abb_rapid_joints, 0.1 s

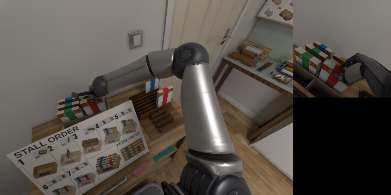R joints 125 24 47 100 -107 -33 105, 577 18 205, 6 40 -91, 99 -13 1, 6, tips 13 27 104, 13 54 105, 6 38 53, -8 36 46. Torso joints 819. Base. Head -29 49. Camera 120 -39 649, 58 -32 -75, -48 -88 0
MoveAbsJ [124.7,24.3,47.1,100.0,-107.1,-33.0,105.3], vmax, fine, tool0;
g_MoveTo 6.4;
Set_thumb [12.8,27.2,104.3];
Set_index [12.6,54.4,105.1];
Set_middle [5.6,38.1,52.7];
Set_ring [-8.2,35.9,46.5];
Set_torso [819.2];
Set_base [0.0,0.0,0.0];
Set_head [-28.6,48.7];

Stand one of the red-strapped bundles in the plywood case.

MoveAbsJ [121.5,23.8,46.2,100.0,-113.8,-32.0,110.6], vmax, fine, tool0;
g_MoveTo 0.0;
Set_thumb [14.1,42.0,99.1];
Set_index [14.8,39.8,100.2];
Set_middle [5.6,37.3,52.8];
Set_ring [-8.2,35.9,46.4];
Set_base [0.0,0.1,0.0];
